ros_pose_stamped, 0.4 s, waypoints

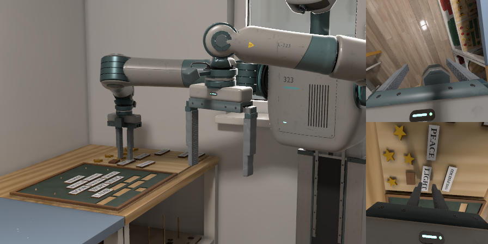R 107 -778 45, 0 1 -100, -19 98 1, 33. L 709 91 272, 0 0 -100, 0 -100 0, 128. Camera 1659 751 572, -77 -61 -18, -62 78 0
right_pose: {position: {x: 0.1070, y: -0.7778, z: 0.0449}, orientation: {x: 0.098, y: -0.995, z: -0.003, w: 0.000}}
right_gripper: {position: 0.0333}
left_pose: {position: {x: 0.7088, y: 0.0913, z: 0.2725}, orientation: {x: -1.000, y: 0.000, z: 0.001, w: 0.000}}
left_gripper: {position: 0.1280}

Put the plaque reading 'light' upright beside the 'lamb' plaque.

right_pose: {position: {x: 0.0904, y: -0.7893, z: 0.0397}, orientation: {x: 0.097, y: -0.995, z: 0.000, w: 0.002}}
left_pose: {position: {x: 0.7090, y: 0.0915, z: 0.2723}, orientation: {x: -1.000, y: -0.001, z: 0.001, w: 0.000}}
